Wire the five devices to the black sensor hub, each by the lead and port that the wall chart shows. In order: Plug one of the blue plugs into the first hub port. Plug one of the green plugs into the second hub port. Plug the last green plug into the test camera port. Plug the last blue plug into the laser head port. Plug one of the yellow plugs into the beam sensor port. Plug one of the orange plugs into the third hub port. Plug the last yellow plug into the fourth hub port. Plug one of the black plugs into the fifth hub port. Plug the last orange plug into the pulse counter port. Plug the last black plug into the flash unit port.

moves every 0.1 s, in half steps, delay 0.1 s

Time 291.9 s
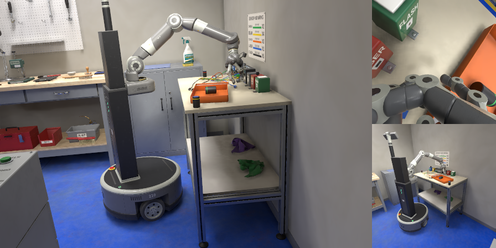C518 R571594734500587451417472451015t500485664i530447561m500523678r470446560e482501796

R499462523t500499501
R500442544499504499500t500499502
R500436565494514497500
R502464588486530494500t500499502e502516552
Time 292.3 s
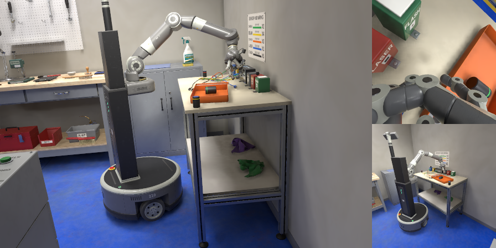C518 R570587739500587451417472452015t500484665i530447561m500523678r470446560e479498798

R503504603479546489500
R505522599476550492500
R505522588479546495500
R503532560483536497500
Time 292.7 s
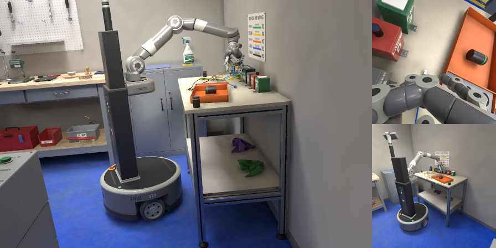C518 R571584760490580441405475482016t500483667i530447561m500523678r470446560e482506812

R503544533487524498500
R502542509493512501500
R503532494499504501500
R502520490
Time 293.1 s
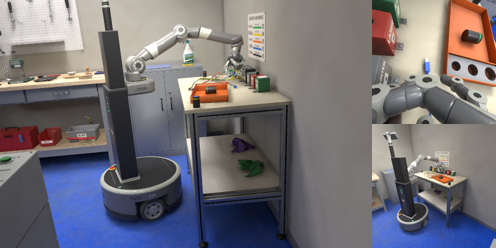C518 R571591768479575437403476503017t500483667i530447561m500523678r470446560e489520818

R500514494
R499508499
hold
hold
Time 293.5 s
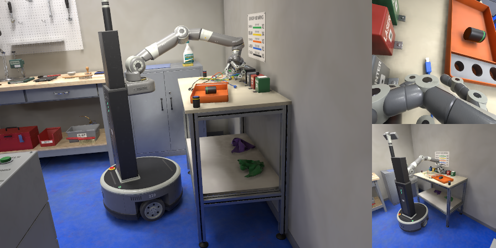C518 R571595767479575437403475504017t500483667i530447561m500523678r470446560e490521817

hold
R503508489
R504518478
R504526472500502500500
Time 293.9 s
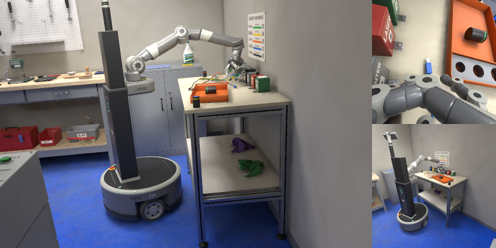C518 R572596765479575437403476503017t500483667i530447561m500523678r470446560e490522817

R502526473
R504526480
R503526486500502500500
R502522490
